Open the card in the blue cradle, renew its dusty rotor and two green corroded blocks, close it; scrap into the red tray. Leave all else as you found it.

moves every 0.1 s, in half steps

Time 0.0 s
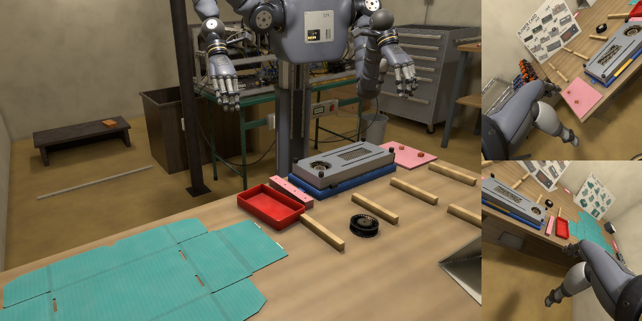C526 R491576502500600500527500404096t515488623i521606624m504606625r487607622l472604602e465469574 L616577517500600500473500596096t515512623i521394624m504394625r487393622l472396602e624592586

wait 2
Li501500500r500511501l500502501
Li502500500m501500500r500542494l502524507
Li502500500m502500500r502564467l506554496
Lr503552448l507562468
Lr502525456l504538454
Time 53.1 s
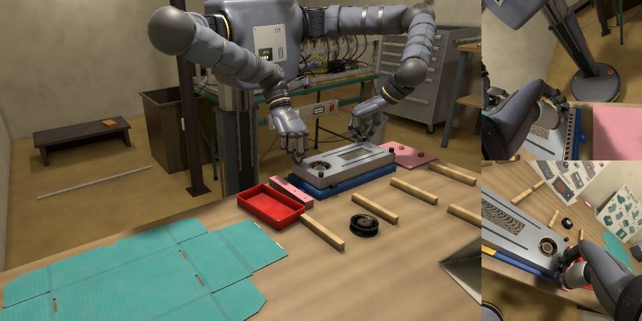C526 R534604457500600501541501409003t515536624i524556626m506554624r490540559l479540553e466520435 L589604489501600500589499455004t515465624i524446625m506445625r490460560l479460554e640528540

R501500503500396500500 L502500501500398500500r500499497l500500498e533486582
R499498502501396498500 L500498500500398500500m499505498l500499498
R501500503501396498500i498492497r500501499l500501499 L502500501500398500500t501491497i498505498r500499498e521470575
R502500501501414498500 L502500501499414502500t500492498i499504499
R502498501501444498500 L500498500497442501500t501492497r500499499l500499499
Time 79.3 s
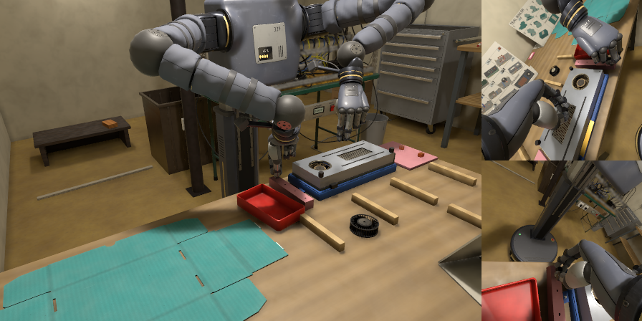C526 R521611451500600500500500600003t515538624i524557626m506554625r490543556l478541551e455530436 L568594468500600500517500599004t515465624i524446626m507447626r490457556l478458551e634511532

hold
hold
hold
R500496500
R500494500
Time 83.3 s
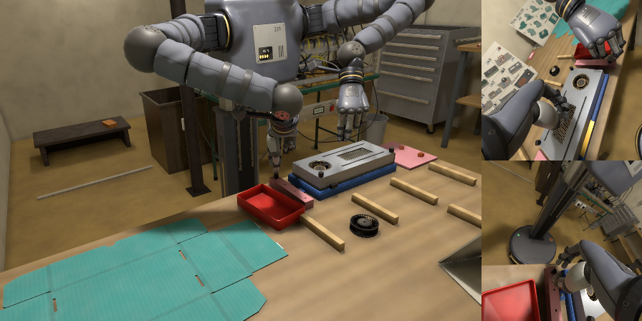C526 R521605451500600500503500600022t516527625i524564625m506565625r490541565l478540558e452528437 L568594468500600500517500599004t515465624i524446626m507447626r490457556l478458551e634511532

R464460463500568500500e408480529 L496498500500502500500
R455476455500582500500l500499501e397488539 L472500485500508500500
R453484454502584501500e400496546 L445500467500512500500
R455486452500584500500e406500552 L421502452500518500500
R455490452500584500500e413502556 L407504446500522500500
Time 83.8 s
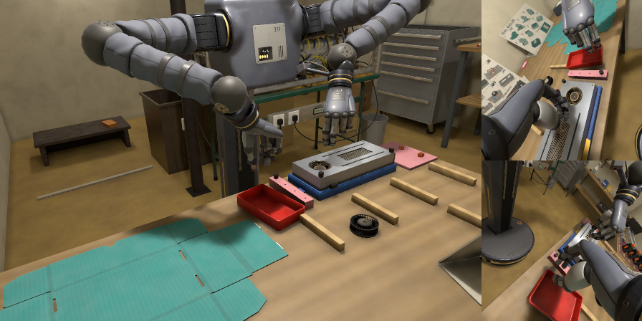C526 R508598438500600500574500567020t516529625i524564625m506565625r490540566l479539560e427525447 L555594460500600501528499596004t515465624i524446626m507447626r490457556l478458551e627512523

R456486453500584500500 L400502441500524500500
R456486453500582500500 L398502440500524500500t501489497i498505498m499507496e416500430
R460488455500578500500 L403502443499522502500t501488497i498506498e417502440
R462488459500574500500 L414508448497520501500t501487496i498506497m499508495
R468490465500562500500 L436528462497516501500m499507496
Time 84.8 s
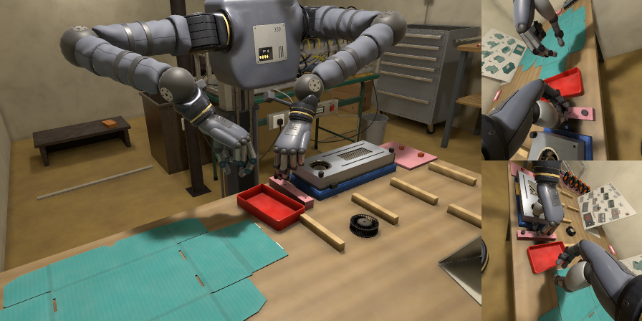C526 R495594423501600500599500483020t516529625i524564625m506565625r490540566l479539560e405529466 L526609443500600501550499587003t515465625i524445626m505448625r490457556l478458551e602530502

L500516500t500491497
hold
hold
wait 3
L502498501
hold
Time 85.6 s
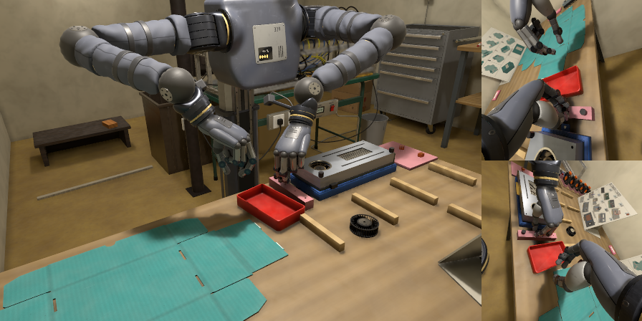C526 R494594423500600500599500483020t516529625i524564625m506565625r490540566l479539560e405529466 L526610443500600500550500587003t515465624i524446626m505448625r490457556l478458551e603533503

hold
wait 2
L499504502t500490497i498506498
L499508502
L500508500
L500508500
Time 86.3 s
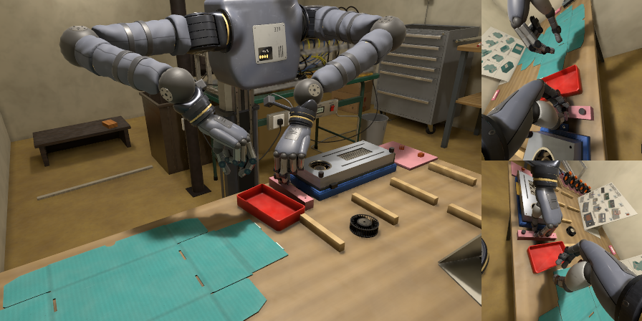C526 R494594423500600500599500483020t516529625i524564625m506565625r490540566l479539560e405529466 L526611443500600501550500587003t515465624i524446626m505448625r490457556l478458551e603534503

L500508500
L502508501
L502508501
L502510501t500488496i498506497
Lt500487495i498507497m500506497
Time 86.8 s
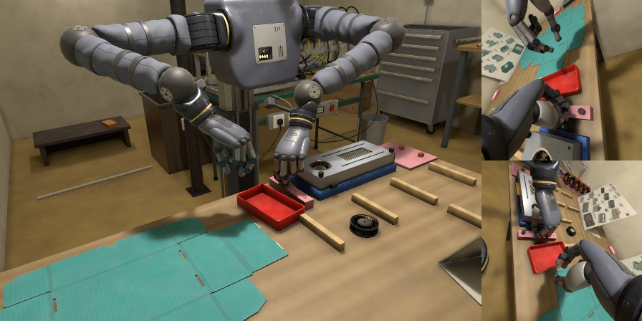C526 R494593423500600500599500483020t516529625i524564625m506565625r490540566l479539560e405528466 L526612443500600500550500587003t514465624i524446626m505448625r490457556l478458551e603535503

L502508501t501485495
hold
hold
hold
L500500500500500500500
hold
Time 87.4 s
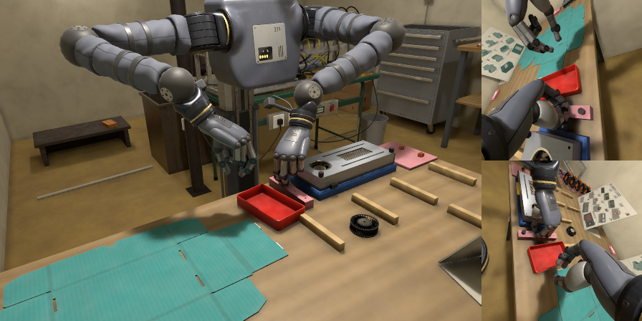C526 R494594423500600500599500483020t516529625i524564625m506565625r490540566l479539560e405529466 L526612443500600500550500587003t514464624i524446625m506448625r490457556l478458551e603535503

hold
hold
Lt500487496
Lt500494498i499503499m500503499
Lt500501500i500499500m500499500
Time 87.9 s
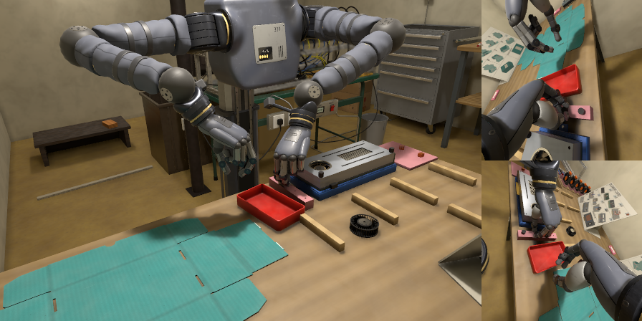C526 R494594423500600500599500483020t516529625i524564625m506565625r490540566l479539560e405529466 L526612443500600500550500587003t514465624i524446626m506448625r490457556l478458551e603535503

Lt500502500i500498500m500498500
Lt500503500i500497500m500497500
Lt500503500i500496500m500496500
Lt500506500i500491500m500489500r500501502l500501501
Lt501504500i500493500r500502506l501502505
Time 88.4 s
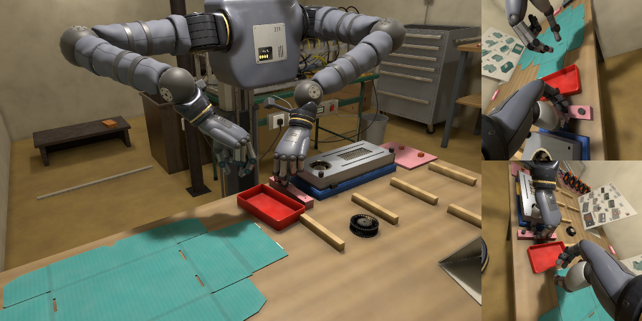C526 R494594423500600500599500483020t516529625i524564625m506565625r490540566l479539560e405529466 L526612443500600500550500587013t514469624i524440626m506442625r490457556l478459551e603535503

Lt501501500r500501505l500501504
Lm501498500r500501503l500501503
Lr500502504l500500502
L500498500
L502494501l501500502
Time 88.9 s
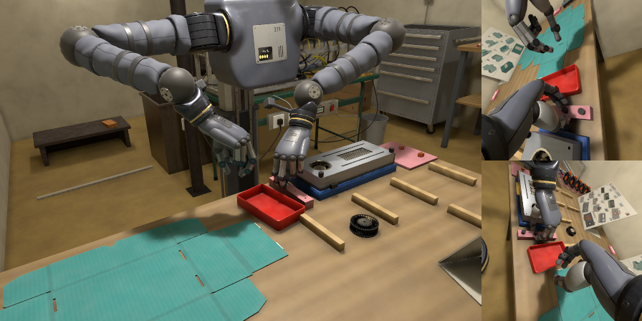C526 R494594423500600500599500483020t516529625i524564625m506565625r490540566l479539560e405529466 L526612443500600500550500587020t515471624i524435626m506436625r490460563l478460556e603535503

L502472501r500500502
L502448501l500500502
L514430504500512500500r500499501l500500502
L533424511501530498500r500499501
R514500504499514502500 L549444517501546498500
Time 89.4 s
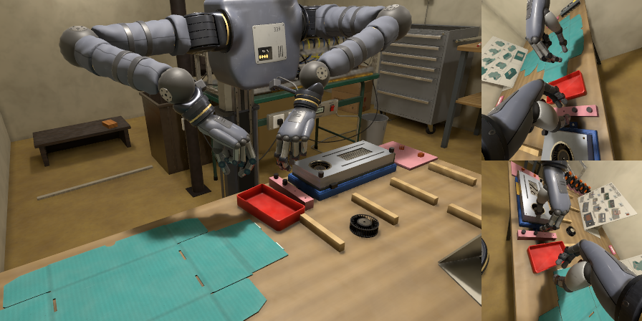C526 R494594423501600500599500483020t516529625i524564625m506565625r490540566l479539560e405529466 L529598444500600500559500581020t515471624i524435626m507436625r490460566l478460559e608525505

R530502509501532503500 L558476518500554500500l501501501
R540502511500542500500 L562496518502556501500
R543502511500546500500 L562502518500556500500
R547502511500550500500 L561502520500558500500
R549500512500554500500 L563500521500562500500
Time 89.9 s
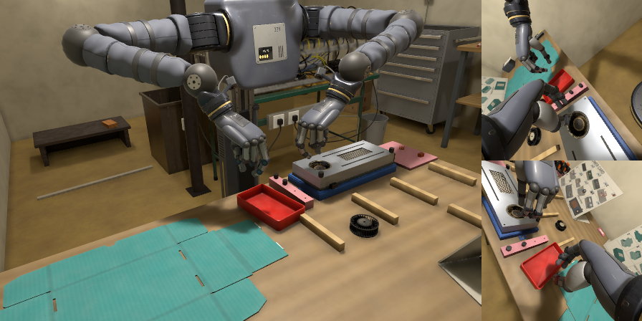C526 R503594425499600500588501452020t516529625i524564625m506565625r490540566l479539560e409527461 L543596448501600500588499547020t515471624i524435626m507436625r490460566l479461560e620532514

R554500513500558500500 L567500521500566500500
R558500513500564500500 L572502522500568500500
R564502515500570500500 L577502525500574500500
R570502513498574499500 L584502527501580498500e491506492
R573502516497578501500 L589502528501584498500e487494487
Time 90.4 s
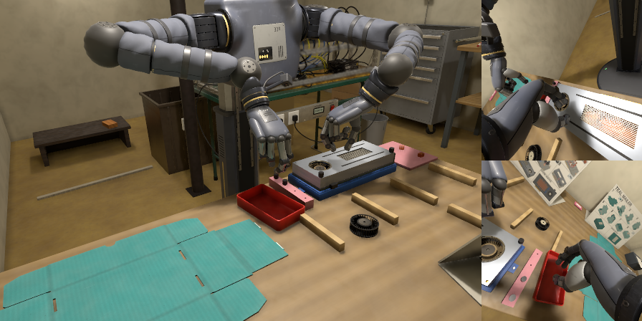C526 R521595429500600500541500409020t516529625i524564625m506565625r490540566l479539560e432526444 L565596456500600500597500477020t515471624i524435626m507436625r490460566l479461560e622540517

R572502517499580502500 L590502526499586497500e485488486
R572502517502580501500 L592500527499586497500e485490486
R572502517500578500500 L591500529499586497500e488486485
R569504518500574500500e643520491 L589502528501584498500e492486490
R562510518500566500500e625500504 L584502525499582497500e499468494
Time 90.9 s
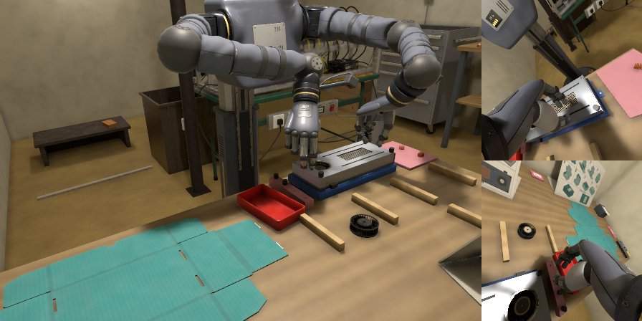C526 R540596434500600500470500405020t516529625i524564625m506565625r490540566l479539560e473529435 L589596464498600499552500414020t515471624i524435626m507436625r490460566l479461560e620537514

R546518513500552500500e600488511 L573508523500572496500e500458496
R523526505499528502500e554500508 L558520518500554496500e501474498
R506532502500510500500e523514505 L537530512499536497500e503502502
R498530499 L516536505e500514500
R498520499 L503530499
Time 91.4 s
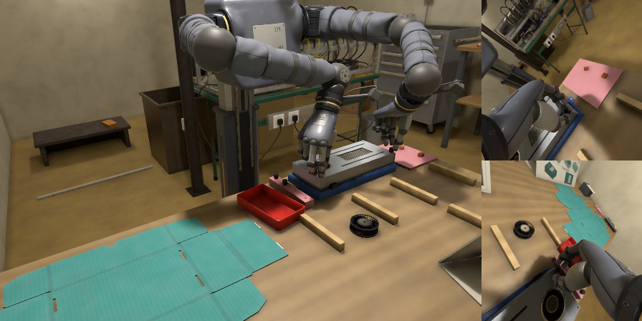C526 R547602436500600500447500415020t516529625i524564625m506565625r490540566l479539560e487530437 L602601468499600499511499401020t515471624i524435626m507436625r490460566l479461560e621534515

L501514498499500497500
L500504500
hold
hold
Rt499506500i500495500m500496500 Lt500495500i500506500m500505500
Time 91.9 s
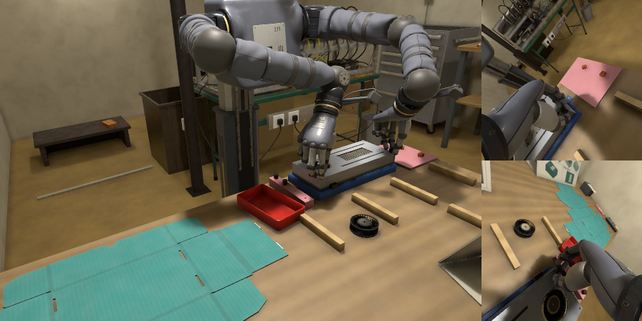C526 R547604436500600500447500415020t516529625i524564625m506565625r490540566l479539560e487531437 L602604468500600499511499401020t515471624i524435626m507436625r490460566l479461560e620534514

hold
Rt500506500i500495500m500496500 Li500506500m500505500
Rt500506500i500495500m500496500 Lt500496500i500506500m500505500
Rt500504500i500495500m500496501 Lt500496500i500506500m500505500
Rt500500499m500496500 Lt500501500i500507500m500505500
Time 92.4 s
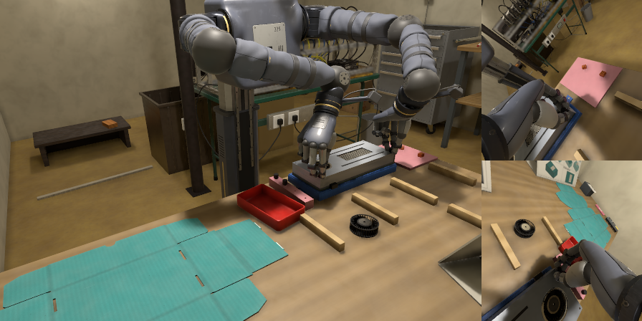C526 R547603436500600500447500415007t515536625i525557626m506558626r490540566l479539560e487531437 L602604468500600499511499401007t515466625i524445626m507443626r490460566l479461560e620534514

Ri499500499m500495500 Lt500496499i499502499m500501499
Rm500495500 Lt501487495i498505497m499504497r500500498l500500498
Rm500495500 Lt502479492i498507495m499508495r500500497
Rt501507498i499495499m500498498 Lt501484494i499506497m499507497l501500497
Rt502513496i499492498m500497497r500500497l501500498 Lt501487496r500500497l501499497
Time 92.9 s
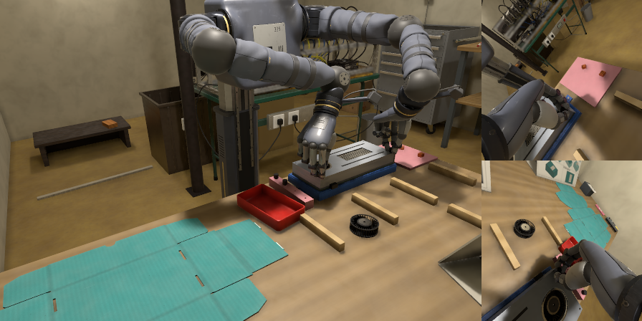C526 R547604436500600500447500415006t515535624i524558625m506554626r490540566l479539560e487531437 L602604467500600499511499401003t515463624i524447624m506443625r490460564l479461558e620534514

Rt502517495i499491498m500495497 Li498504498r500500497
R502500501500480500500t502515495m500495497l501500497 L499498502500482500500t501485494i498505498m500508496r500500497l501500498
R500500500500440500500i498492497r500500497l501500497 L499498502500440500500t502482493i498506498r500500497l500500498
R499500497500410500500t502514495i498491497m499494497 L497498501500408500500t502484494i499506498l500500498
R500498500500400500500t501513496m499495498r500500497l500500497e423470491 L497498501500398500500t501487496i499505498m500507497r500499497l500500498e544510547
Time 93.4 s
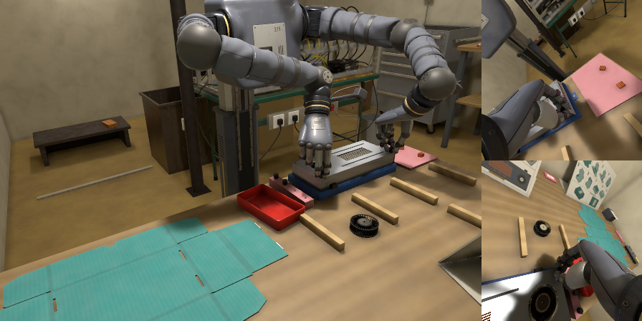C526 R547604436499600500493500400003t515537624i524556626m506553624r491540561l480539555e480528435 L602604468501600500556499417003t515463624i524447625m506443625r490460559l479460554e624537518

R500498500501398498500t501514495r499500497 L497498501499398502500l500499498
R502500501501396498500m500496498l500500498e411474503 L498498499499398502500m499507497r500499498e554502565
R502500501501396498500r500501497l500501498 L500498500500398500500l500499499
R501500503501396498500t502516494i497491496m500494497r500501498e424476511 L500498500500398500500i499504498r499499499l500499499e553496581
R501500503501404498500t502518493i497490495m500493496 L498498499499404502500
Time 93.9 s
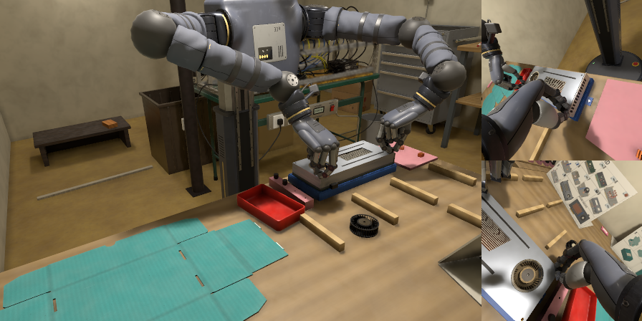C526 R547604436499600500572501430002t515538624i525556626m505553625r490541557l479540552e457521436 L602604468501600500599499489003t515463624i524447625m506443625r490459557l478459552e638537536

R502500504501416498500t502519493i497489495r500501499l500501499e477462509 L499498497499416502500
R504500505501426498500i497488495m500492496 L501498498499426502500r500499499
R503498507501436498500r500501499l500501499 L501498498497438501500t500486495i498505499e520478546
R502498504501452498500e538442507 L501498498497452501500t500487495i498504499r500499499
R503498502500464500500e527470503 L501498498500462500500t500486494i498505498
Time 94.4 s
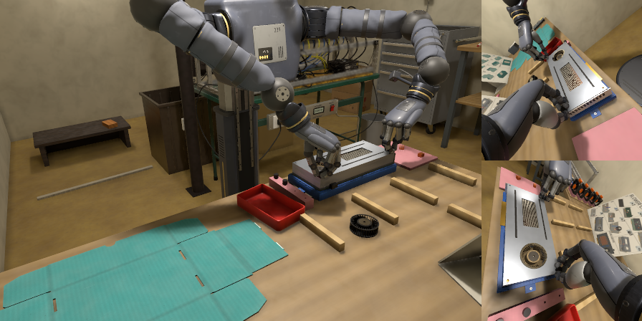C526 R546604435500600500599500490001t515538624i524556625m505553624r490542556l478541551e458508438 L602604468500600500584500554003t515463624i523446625m506443625r490457556l478459551e644534550

R505498503500468500500r499502499l500501500 L501498498500468500500t500484494i499506497m500508496
R505498503501468498500 L501498498498468499500t500482493i499508497m500510495
R502498504501466498500e462570493 L501498498498468499500t500481493e504474509
R502498504502464501500t502520492m500494497 L501498498500466500500
R502498504502460501500 L501498498500460500500t500483493i498505498m499509495
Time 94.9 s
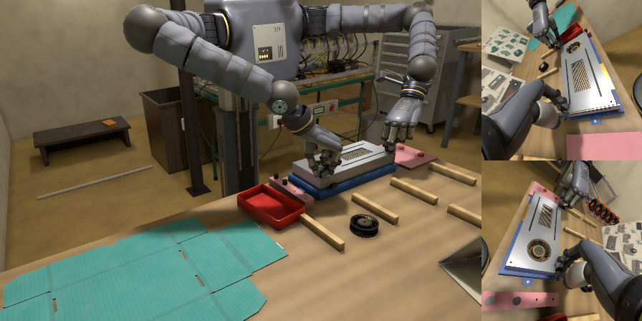C526 R546604435499600499598501521002t515537624i524556625m505552624r490543556l478542551e454518437 L602604468500600500564500577002t515463624i524448625m506444625r490457556l478459551e645528554

R504498505500454500500 L501498498500454500500t501481493m499510495
R503498507501452498500 L503498499501452498500e494448491
R503498507503450499500 L503498499501452498500
R503498507502448501500 L503500499500450500500
R503498507500444500500 L503500499500446500500
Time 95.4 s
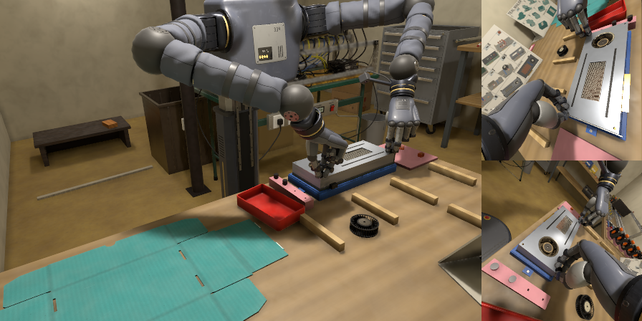C526 R547604435500600499578500562001t515537624i524556625m505552624r490543556l478542551e457529436 L602604468500600501523499597002t515463624i524447625m506444625r490457556l478459551e645520553

R503498507500442500500e544516495 L503498499500442500500e503518499
R501498506502436501500 L503498499501436498500t499487495i499503498m500508496l500499499
R501498506502418501500 L503498499501418498500t499488495
R501498506501402503500e593512500 L503498499498402499500t499486495i499504499
R501498506501396503500 L503498499498398499500t500484494i498506498m499510495
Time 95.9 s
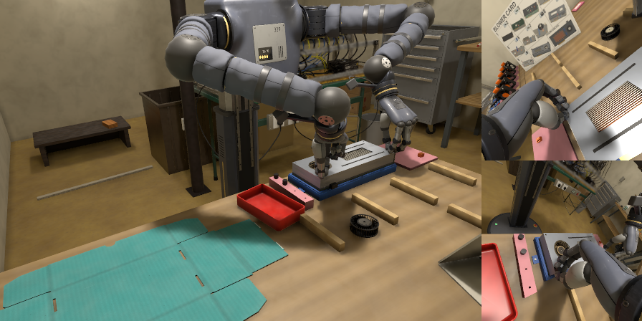C526 R547604435501600499516501599001t515538624i524556625m505553624r490543556l478542551e473533435 L602604468500600500452500588003t515463624i524447625m507443625r490457556l478458550e643528547

R501498506501396503500e597498512 L503498502498396499500t500481493i498507498
R500498504501396503500 L503498502500396500500
R498498506499396502500e577492516 L503498502501396498500t500480492m499511494e452526422
R498498506499396502500 L502498504503396499500
R498498503501408503500e548486514 L502498504503408499500e457516444
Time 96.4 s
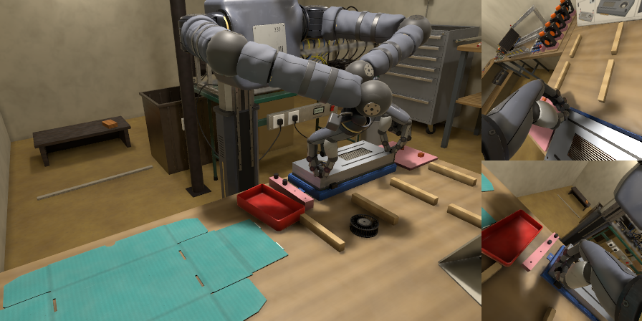C526 R547604435502600500435501576001t515538624i524556625m505552624r490543556l478542551e494532439 L602604467499600499402500520002t515463624i524448625m506444625r490457556l478458550e632536528

R498498503501446503500 L501498506503448499500
Rt501519493m501495498 L501498506501484498500
Rt501514495i498491497m501497499
R498498503499500502500t501516494i498490496m500496498
Rt501511496i498493497m500497498 Lt500487496i499504499m500507497
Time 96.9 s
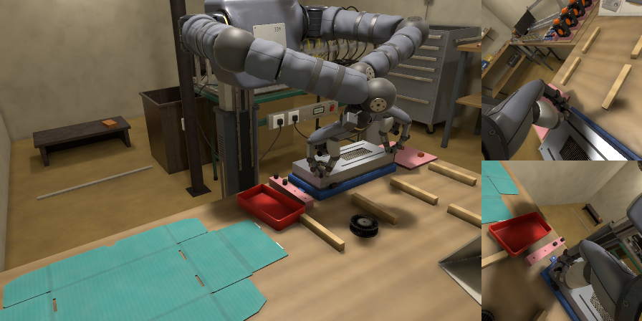C526 R547604436501600501419500558002t515537624i524556625m506553625r490543556l478542551e498531440 L602604467500600499400500497002t515463624i524448625m506444624r490457556l478458550e629536523

R496496502t500503499i499498499m500499499 L501496506t500497499i500501499m500502499
R496494502499506502500t500499500i500501500m500501500 L501494506502506501500t500501500i500499500m500499500
R498492503499520502500t500498500i500503500m500502500 L500492504502520501500t500502500i500497500m500498500
R499490502500540500500t500498500i500504500m500503500 L501492503500540500500t500503500i500497500m500496500
R497494501498570499500t500496500i500506500m500507500r500499501l500500501 L501496503500570500500t500504500i500494500m500494500r500500501l500501501e532470539
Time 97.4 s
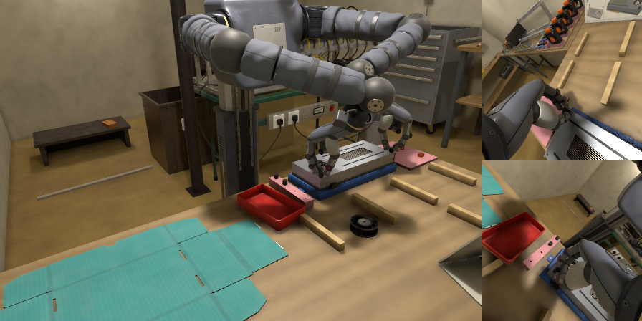C526 R547602436500600500433500575009t514534624i524559625m506556625r490543556l478542551e496531439 L602603467500600500402500518010t515467624i524444625m506441625r490457556l478458550e631534526

R497498501500594500500t501494500i500505500m500509500r500498504l501498503e443504485 L499500502500594500500t500506500i500491500r500501504l500502503
R500500500500604500500t501496500r500499503l500499503 L499500502500604500500t500503500l501502506
R502500501500606500500r500498506l501498505 L499500502500606500500m500498500r500502507l501501504
R499500502500608500500r500500504l500499503e404500487 L499500502502608501500r500500504l501502503e542482583
R499498502501606498500r500500504 L499498502502606501500r500500503l501501503e532472577
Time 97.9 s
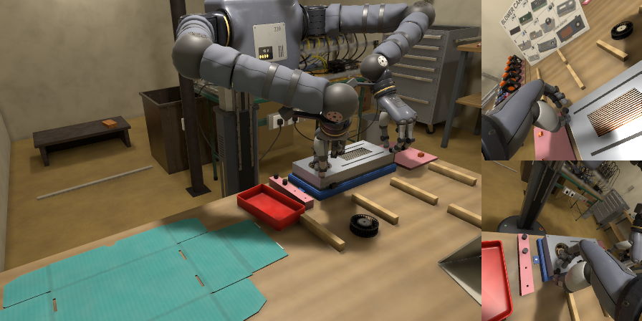C526 R547602436499600499525501597020t515529624i524564625m506564625r490541562l478539556e476533435 L602603468501600501460499592020t515471624i524436625m506436625r490459563l478461556e642527545

R499498502501600498500r500500502l500500502 L499500502499602502500r500500502l501501503
R499500502501594498500r500500502e414484505 L499500502499594502500r500500502e507454533
R500500500501574498500r500500502l501500502 L502500501499574502500r500500502l500500502
R500500500501554498500r500500502 L502496497499554502500r500500501
R499500502500544500500l501500501 L501500498499544502500r500501501
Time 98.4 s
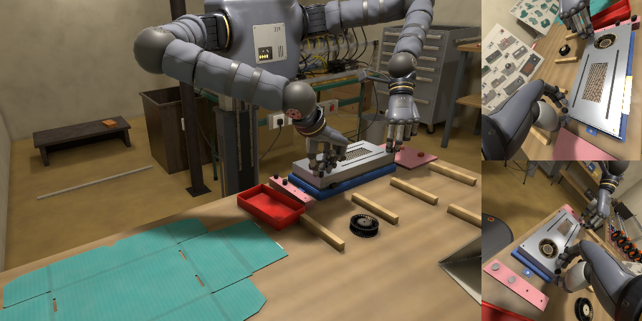C526 R547603436500600500582500558020t515529624i524564625m506564625r490541565l479539559e457529436 L602603468501600501529499596020t515471624i524435625m506436625r490459565l479461560e644516552

R500498500500542500500r500499501 L504500498499542502500
R500500500500542500500l500500501e481472504 L503500499500542500500e503516502
R500500500499544502500 L500498500500544500500e514558516
R500500500499546502500 L501500503500546500500
R502500501500548500500 L502500501500548500500
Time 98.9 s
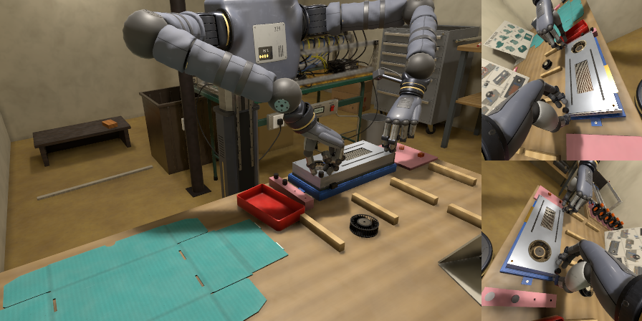C526 R547602436499600500597501524020t515529624i524564625m506564625r490540566l478539560e453521437 L602602468500600500561500579020t515471624i524435625m506436625r490460566l479461560e645522553

R499500502500548500500 L498500499500550500500
R497500501500546500500e520444506 L496500500500548500500
R499500502500542500500e510472504 L499500502500544500500
R499500502500542500500 L502500501500540500500
R500500500500542500500e494518498 L500500500500540500500
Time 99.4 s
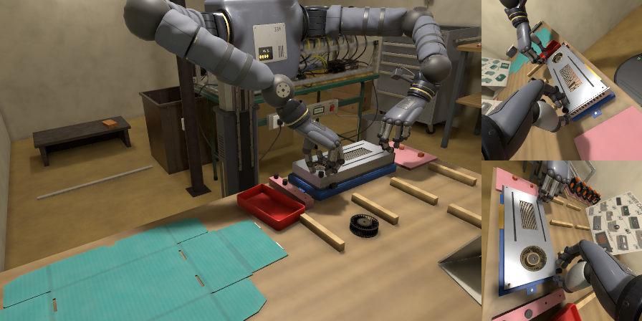C526 R547602436499600500599501483020t515529624i524564625m506564625r490540566l478539560e454512438 L602603468500600500588500547020t515471624i524435625m506436625r490460566l479461560e644531549

R499500497500542500500 L498500499500540500500
R499500497500552500500 L498500499500552500500
R501500498500574500500 L501500498500572500500e473512442
R501500498500592500500e535536489 L500502500500590500500
R501500498500600500500 L501500498498600499500
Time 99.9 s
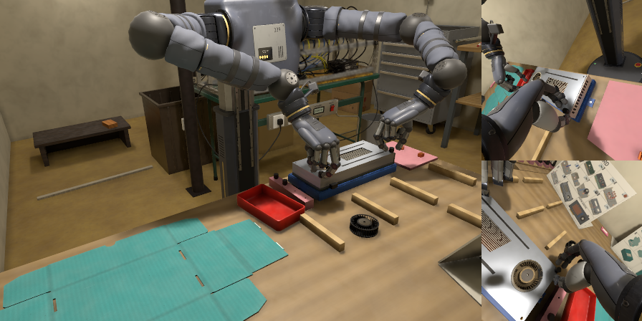C526 R547602436500600501565501424020t515529624i524564625m506564625r490540566l478539560e456522436 L602602468500600500598500480020t515471624i524435625m506436625r490460566l479461560e638535536

R502498501499604502500e587520489 L500500500501604498500
R501500503499606502500 L500500500501606498500
R502500501499606502500e597520500 L502500501499606497500e442490430
R500502500501606503500 L500500500499606497500
R499502502501598503500 L500500500501598498500
